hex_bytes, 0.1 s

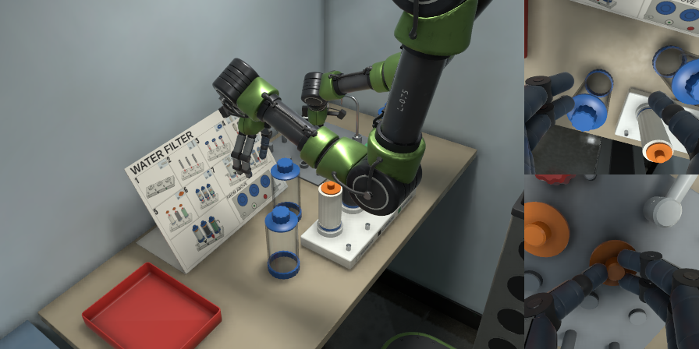R 115 928 1369, -1 100 -5, -17 -5 -99, 8, tips 0 -12 145, 12 14 146, -12 13 147. L -63 709 991, -8 100 -5, 49 8 87, 66, tips 0 42 146, 12 -41 147, -12 -41 147. Base. Camera 1774, -4 60 80, 100 6 0

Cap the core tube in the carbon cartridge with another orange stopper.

81483173E8008027E4FFF8008008008008008008008008008008008008008008007A7800800800800800800800800800800800800
